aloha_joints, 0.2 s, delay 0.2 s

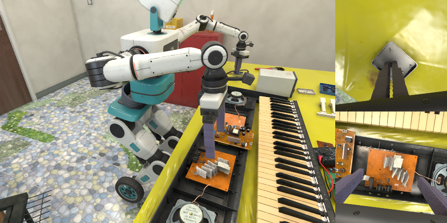R joints 129 72 -117 92 -81 93 21, 464 -461 131, 14 0 -99, -5 -100 0, 128. L joints -48 117 25 69 117 -73 41, 456 573 17, 0 0 -100, 75 -66 0, 6. Torso joints 192. Base. Camera 506 -974 516, -32 81 -50, 93 36 0
[-0.833, 2.045, 0.428, 1.207, 2.045, -1.280, 0.709, 0.05, 2.259, 1.262, -2.046, 1.604, -1.414, 1.619, 0.358, 1.00, 0.192, 0.000, 0.000, 0.000]

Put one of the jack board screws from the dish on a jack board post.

[-0.837, 2.043, 0.428, 1.208, 2.045, -1.275, 0.708, 0.08, 2.259, 1.262, -2.046, 1.604, -1.414, 1.619, 0.358, 1.00, 0.192, 0.000, 0.000, 0.000]
